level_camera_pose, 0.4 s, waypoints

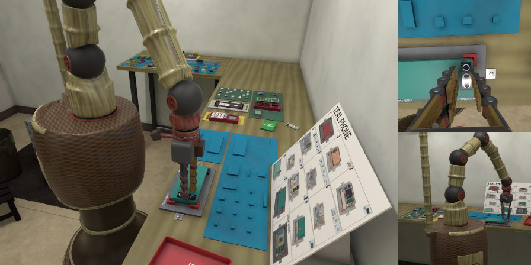R -26 521 569, 1 100 2, -24 2 -97, 23. Camera 577, 1 51 86, 100 -2 0
R494630392501600502476502403023

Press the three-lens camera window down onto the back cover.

R494631393502600507476507403000
